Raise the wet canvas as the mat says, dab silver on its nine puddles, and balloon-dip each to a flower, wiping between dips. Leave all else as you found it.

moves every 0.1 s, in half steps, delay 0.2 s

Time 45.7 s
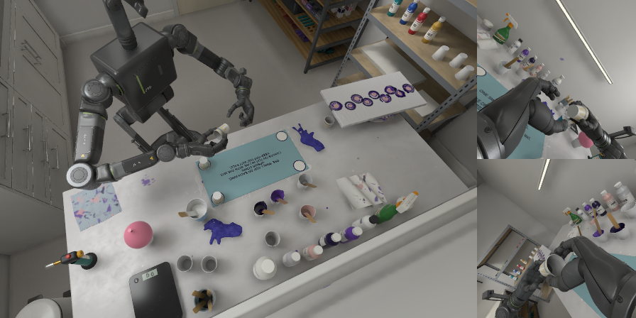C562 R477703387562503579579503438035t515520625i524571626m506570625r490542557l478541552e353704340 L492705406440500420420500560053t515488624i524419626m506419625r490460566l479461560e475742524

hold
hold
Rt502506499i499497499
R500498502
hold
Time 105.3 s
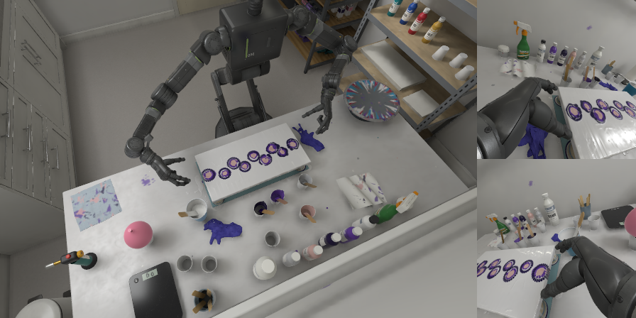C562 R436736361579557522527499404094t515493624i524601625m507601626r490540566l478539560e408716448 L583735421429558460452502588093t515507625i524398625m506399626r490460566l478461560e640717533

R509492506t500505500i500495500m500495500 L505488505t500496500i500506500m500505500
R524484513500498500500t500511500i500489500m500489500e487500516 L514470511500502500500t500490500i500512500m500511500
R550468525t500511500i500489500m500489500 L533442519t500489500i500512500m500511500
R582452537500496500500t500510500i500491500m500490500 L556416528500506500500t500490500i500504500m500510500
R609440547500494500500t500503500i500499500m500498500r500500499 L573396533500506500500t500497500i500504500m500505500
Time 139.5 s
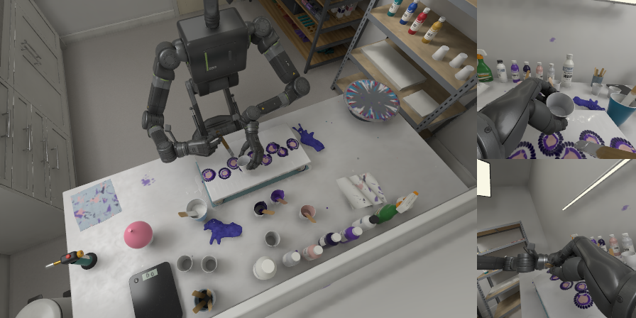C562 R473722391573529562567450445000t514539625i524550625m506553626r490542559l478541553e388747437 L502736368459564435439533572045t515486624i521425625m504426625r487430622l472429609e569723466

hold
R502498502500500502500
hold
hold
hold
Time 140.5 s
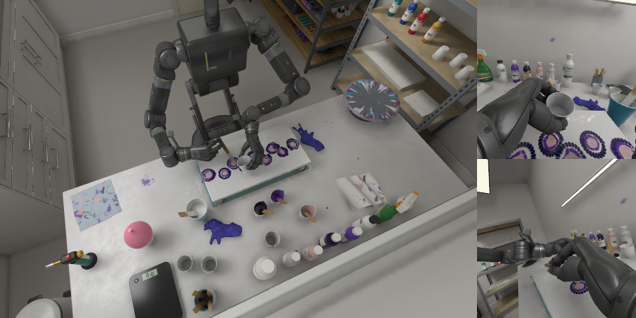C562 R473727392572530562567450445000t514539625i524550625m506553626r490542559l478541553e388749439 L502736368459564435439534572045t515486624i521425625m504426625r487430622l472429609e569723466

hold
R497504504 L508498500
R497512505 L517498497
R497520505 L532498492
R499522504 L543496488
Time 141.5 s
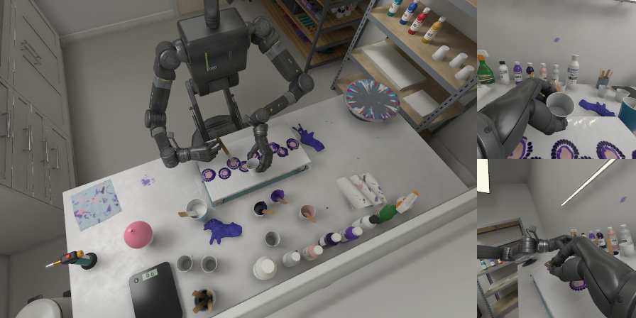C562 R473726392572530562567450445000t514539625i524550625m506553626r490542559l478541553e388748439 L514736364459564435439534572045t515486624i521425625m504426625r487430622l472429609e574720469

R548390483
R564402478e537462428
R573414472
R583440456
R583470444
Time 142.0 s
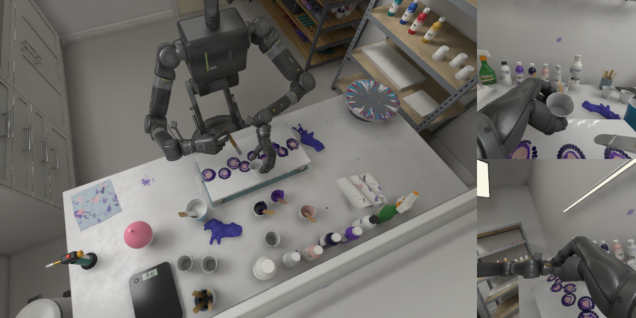C562 R483704388572530563568450446000t514539625i524550625m506553626r490542559l478541553e393742426 L515736364459564435439533572045t515486624i521425625m504426625r487430622l472429609e575720469

R570526449
R548574465
R533606476
R526602481
R519568488
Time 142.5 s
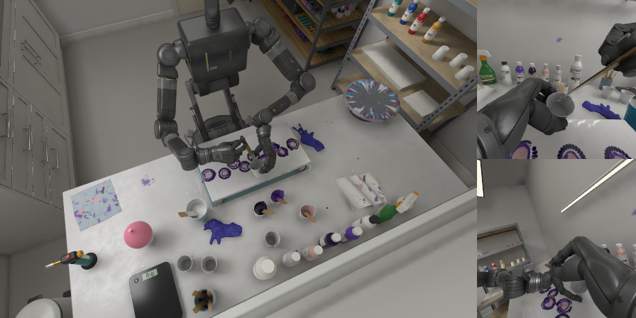C562 R500709376572530563568450446000t514539625i524550625m506553626r490542559l478541553e409739417 L516736364459564435439533572045t515486624i521425625m504426625r487430622l472429609e575720469

R507522497
R488460510
R475412521
R466384526
R463390533e459472481
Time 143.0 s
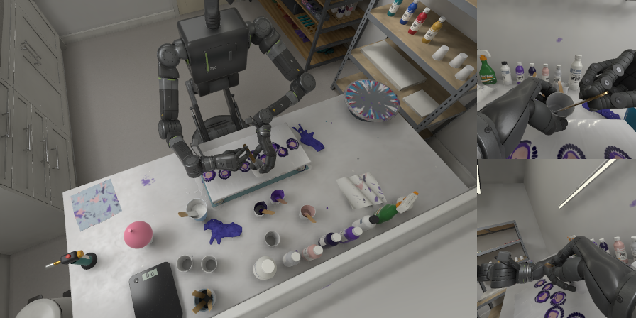C562 R500711376572530562567450446000t514539625i524550625m506553626r490542559l478541553e410739418 L516736364459564435439533572045t515486624i521425625m504426625r487430622l472429609e575720469

R443440548e441494508
R428500561e426522542
R439570551e442546566
R465612530e471550570
R487638514e495548564
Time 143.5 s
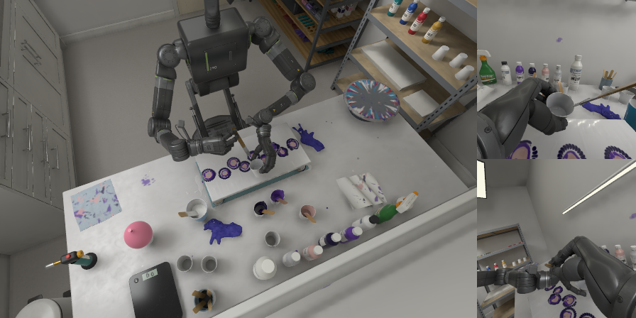C562 R488700385573530562567450445000t514539625i524550625m506553626r490542559l478541553e399738419 L516736364459564435439533572045t515486624i521425625m504426625r487430622l472429609e575720469

R494632507
R497586505
R499536504
hold
hold
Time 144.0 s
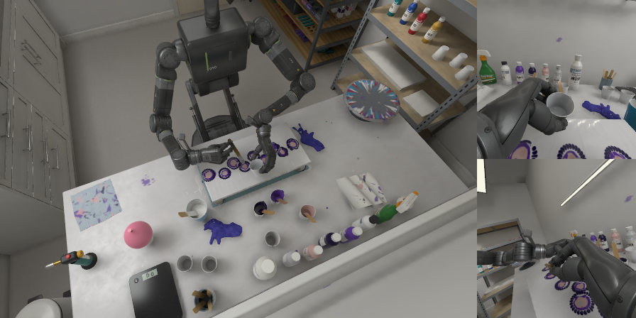C562 R485726388573529562567450445000t514539625i524550625m506553626r490542559l478541553e396748433 L516736364459564435439533572045t515486624i521425625m504426625r487430622l472429609e575720469

Rt503510497
R500498502
hold
hold
hold
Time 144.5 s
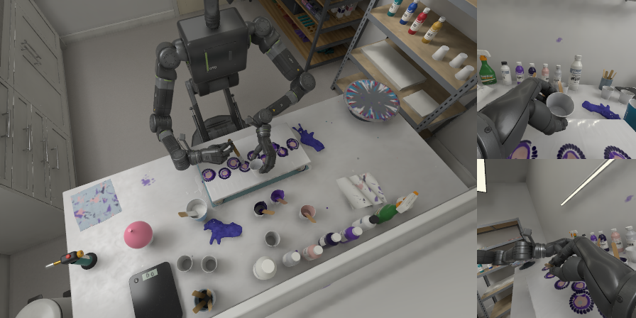C562 R485727388572530562567450445000t515539625i524550625m506553626r490542559l478541553e396748433 L515736364459564435439533572045t515486624i521425625m504426625r487430622l472429609e575720469

hold
hold
hold
R505506497 L506498509
R507516493 L514498519
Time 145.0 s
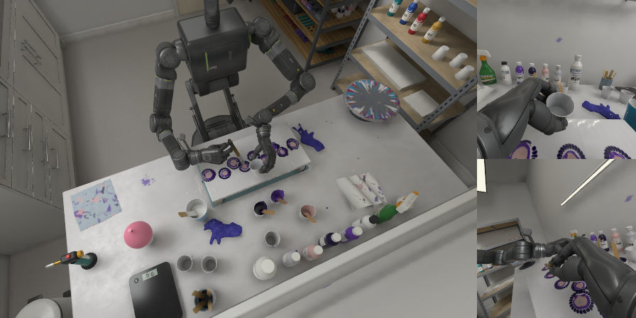C562 R485727388572530562567450445000t515539625i524550625m506553626r490542559l478541553e396748433 L515736364459564435439533572045t515486624i521425625m504426625r487430622l472429609e575720469

R507524493 L528498534
R504524499 L536498544
R502504502 L540498551500500498500e541490547
R501476504 L539498549
R508432510 L533498539
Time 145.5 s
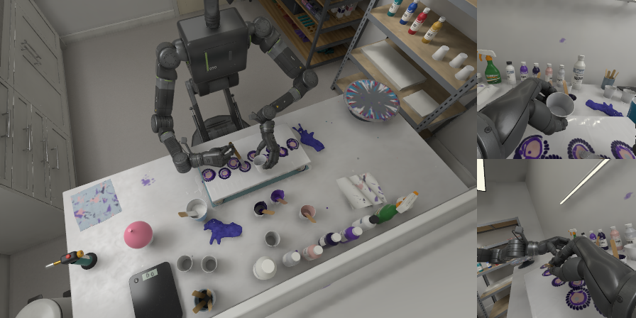C562 R486731386572530562567450445000t515539625i524549625m506553626r490542559l478541553e398749433 L522736371459564435439534571045t515486624i521425625m504426625r487430622l472429609e581720477

R517402518 L523498529
R530386533 L511498517
R540390543
R552400554
R561416551
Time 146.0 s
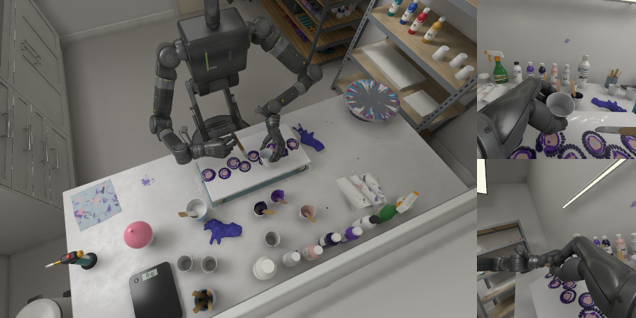C562 R491711391572530562568450446000t515539625i524550625m506553626r490542559l478541553e398745428 L527736377460565435439534572045t515486624i521425625m504426625r487430622l472429609e586719483

R572440515
R577470471
R565526452
R547574461
R532604474
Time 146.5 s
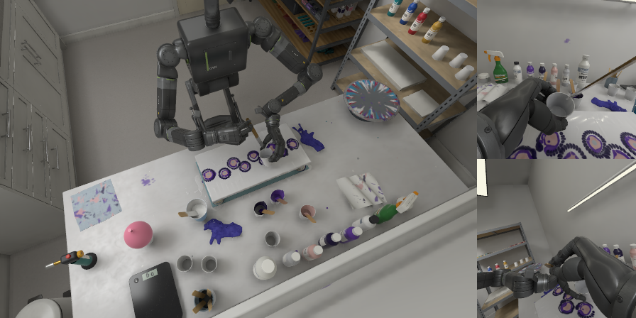C562 R506699393572530562568450446000t515539625i524550625m506553626r490542559l478541553e406741420 L527736377460565435439534572045t515486624i521425625m504426625r487430622l472429609e586719483

R526602481
R517568487
R505522497
R488458510e482488488
R473412521e468478477
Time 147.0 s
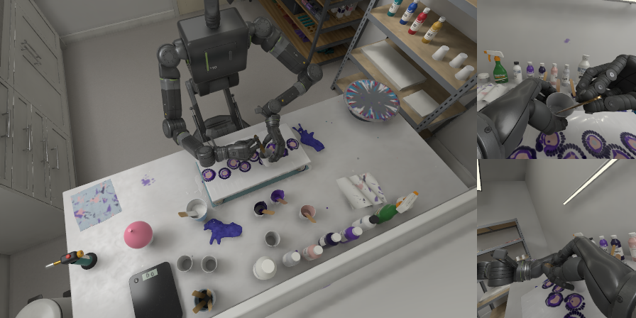C562 R513719387572530563567450446000t515539625i524550625m506553626r490542559l478541553e415745424 L527736377460565435439534572045t515486624i521425625m504426625r487430622l472429609e586719483

R466384528e464470468
R461392531e465472472
R446440546e446494503
R429502559
R439570551
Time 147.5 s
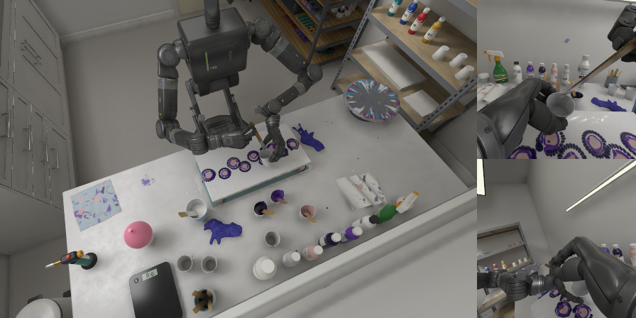C562 R507699392572530562567450446000t515539625i524550625m506553626r490542559l478541553e409741419 L527736377460565435439534572045t515486624i521425625m504426625r487430622l472429609e586719483

R466612528
R490636510
R497632505
R497586505
R497538504
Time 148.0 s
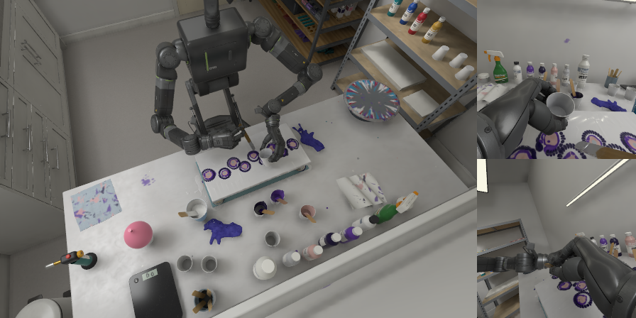C562 R497722400573530562567450445000t515539625i524550626m506553626r490542559l478541553e399751436 L527736377460565435439534572045t515486624i521425625m504426625r487430622l472429609e586719483

hold
R500498502
hold
hold
hold
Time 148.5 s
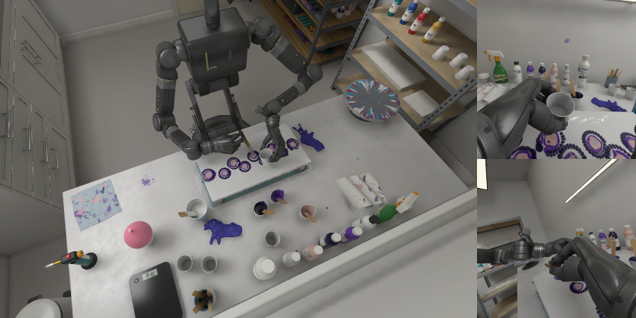C562 R497727400572530562567450445000t515539625i524550626m506553626r490542559l478541553e399752438 L527736377460565435439534572045t515486624i521425625m504426625r487430622l472429609e586719483

hold
L498498502
hold
hold
hold
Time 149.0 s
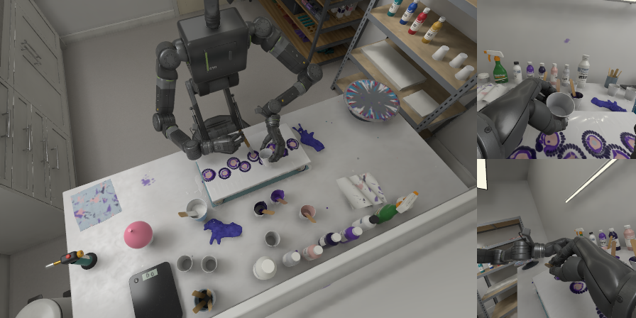C562 R497727400572530562567450445000t515539625i524550626m506553626r490542559l478541553e399752438 L527736377460565435439534572045t515486624i521425625m504426625r487430622l472429609e585719483

hold
hold
hold
hold
hold
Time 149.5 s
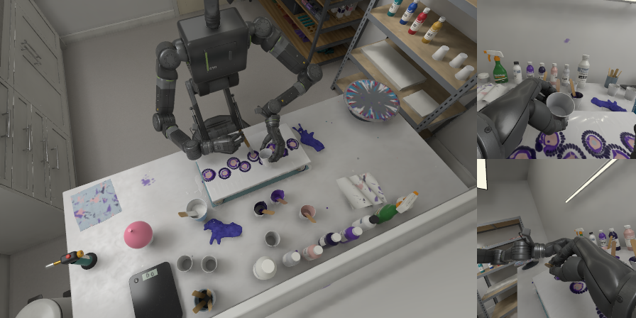C562 R497727400572530562567450445000t515539625i524550626m506553626r490542559l478541553e399752438 L527736377460565435439534572045t515486624i521425625m504426625r487430622l472429609e585719483

hold
Rt501510497i499497499
hold
R500502500 L506496499
R500508500 L513496497
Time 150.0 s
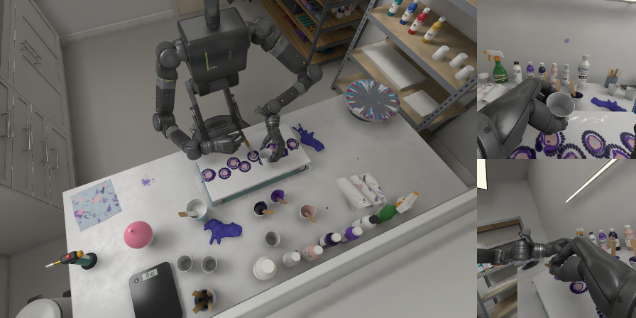C562 R497727400572530562567450445000t515539625i524550626m506553626r490542559l478541553e399752438 L527736377460565435439534572045t515486624i521425625m504426625r487430622l472429609e585719483

R500516500 L529496490
R500522502 L542498486
R500508500 L553498482
R502482500 L553496482e516480511
R509440498 L542496484e513480507
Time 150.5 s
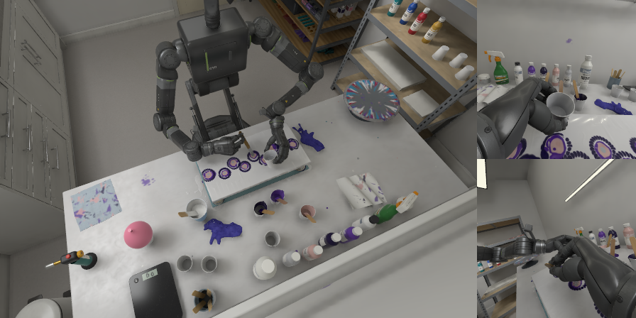C562 R497731400572530562567450445000t514539625i524550626m506553626r490542559l478541553e399752439 L532736375460565435439534572045t515486624i521425625m504426625r487430622l472429609e587717484

R518408493 L531496490
R533390486 L515498497
R547388481
R562398476
R572410470
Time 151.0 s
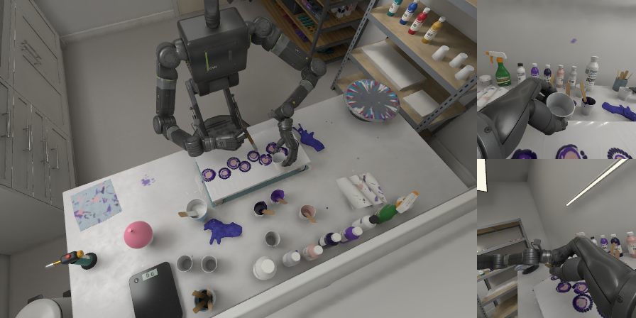C562 R503711397572530562568450446000t514539625i524550626m506553626r490542559l478541553e404746428 L541736372460565435439534572045t515486624i521425625m504426625r487430622l472429609e589714486

R580436457
R583462444
R571514445
R551564460
R534602472 L498498502
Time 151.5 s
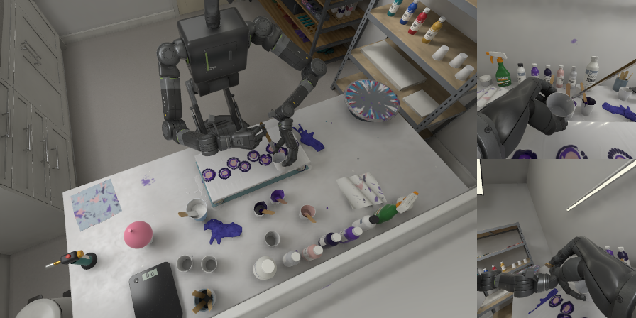C562 R520698388572530563568450446000t514539625i524550626m506553626r490542559l478541553e418738416 L541736372460565435439534572045t515486624i521425625m504426625r487430622l472429609e589714486

R527608479
R517576485
hold
R491470506e479490485
R476420519e461480473
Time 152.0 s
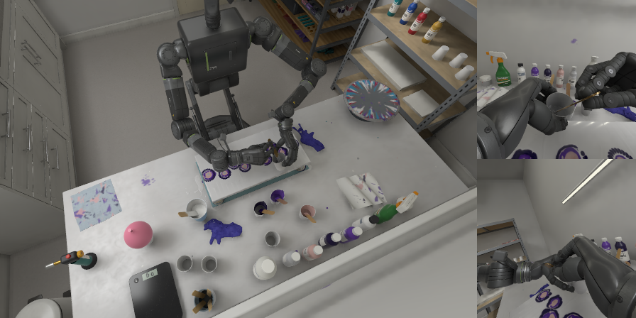C562 R528718382572530563567450446000t514539625i524550626m506553626r490542559l478541553e428740419 L541736372460565435439534572045t515486624i521425625m504426625r487430622l472429609e589714486

R464386525e455472468
R461384529e463472472
R446430542e448494493
R429490559
R434560554
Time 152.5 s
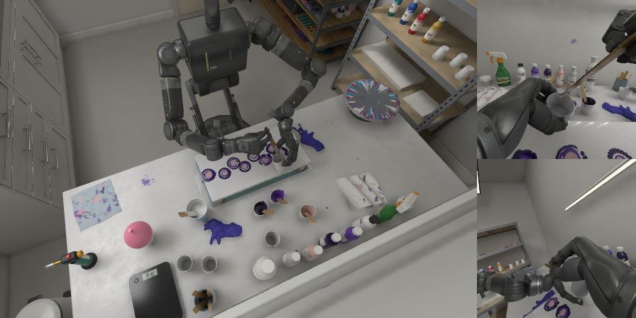C562 R522699386572530562567450446000t514539625i524550626m506553626r490542559l478541553e421736414 L541736372460565435439534572045t515486624i521425625m504426625r487430622l472429609e589714486

R461604533
R485632513
R495636505
R497598504
hold
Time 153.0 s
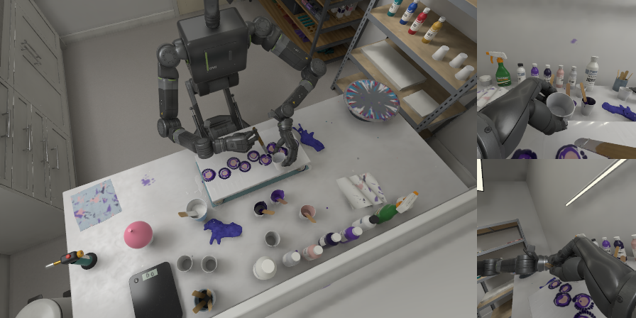C562 R512721394573530562567450445000t514539625i524550626m506553626r490542559l478541553e409747428 L541736372460565435439534572045t515486624i521425625m504426625r487430622l472429609e589714486

R498506502
hold
hold
hold
hold
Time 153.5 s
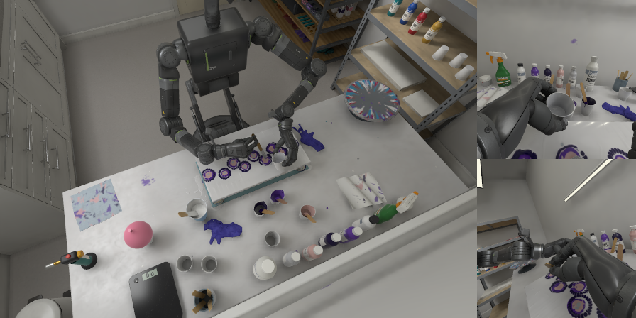C562 R511727395572530562567450445000t514539625i524550626m506553626r490542559l478541553e410749430 L541736372460565435439534572045t515486624i521425625m504426625r487430622l472429609e589714486

R498498502
hold
hold
hold
hold
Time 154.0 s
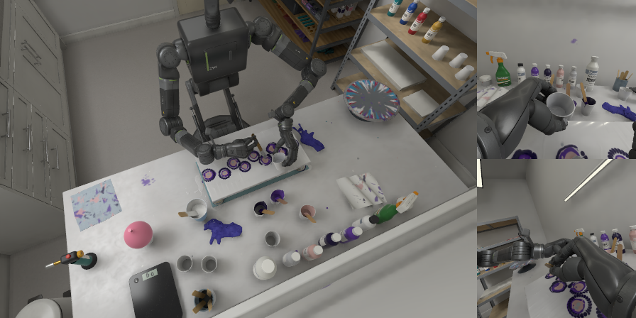C562 R511727395572530562567450446000t514539625i524550626m506553626r490542559l478541553e409749430 L541736372460565435439534572045t515486624i521425625m504426625r487430622l472429609e589714486

hold
hold
hold
R498508498 L504496509
R496518497t503510497 L510498520500502502500
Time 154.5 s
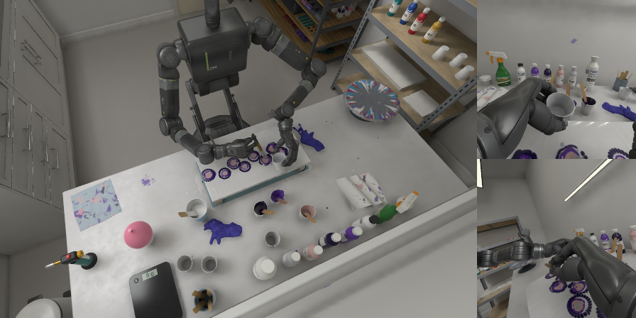C562 R511727395572530562567450446000t514539625i524550626m506553626r490542559l478541553e409749430 L541736372460565435439534572045t515486624i521425625m504426625r487430622l472429609e589714486

R496526497 L519498537
R498524502 L526498550498500502500
R500502502 L531496557498500502500
R499474504 L531498557
R506432509 L523500546500502502500
